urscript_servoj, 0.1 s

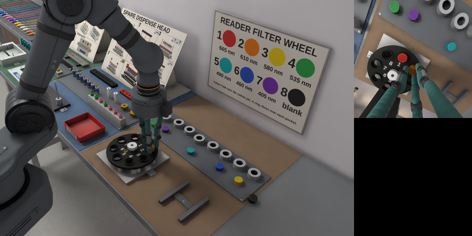R joints -7 48 20 122 -10 43 75, 446 -179 57, 1 0 -100, 79 -62 1, 23. Torso joints 730. Base. Camera -197 -570 705, 73 35 -59, 44 -90 3
servoj([-0.1213, 0.8397, 0.3511, 2.1318, -0.1823, 0.7559, 1.3119])
rq_move(208)
set_torso([0.730])
set_base([0.000, 0.000, 0.0000])

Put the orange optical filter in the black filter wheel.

servoj([-0.1231, 0.8429, 0.3607, 2.1368, -0.1783, 0.7408, 1.3153])
rq_move(226)
set_base([0.000, 0.000, -0.0002])
